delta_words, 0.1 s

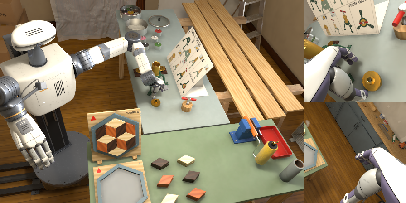R -289 751 433, 0 100 0, 68 0 -73, 96, tips 15 -12 123, 21 106 124, 4 106 125, -13 107 122, -28 104 102. L 139 1142 1088, 0 100 0, -55 0 -84, 73, tips 15 -2 124, 24 -91 125, 7 -90 125, -10 -40 66, -22 -39 59. Base. Camera 2032, 7 75 66, 100 -9 0

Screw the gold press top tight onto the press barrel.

R right 0 L down 17 near 4 ccw 10 close 1t500500500i500500500m500500500r500500500l500500500 B500500500
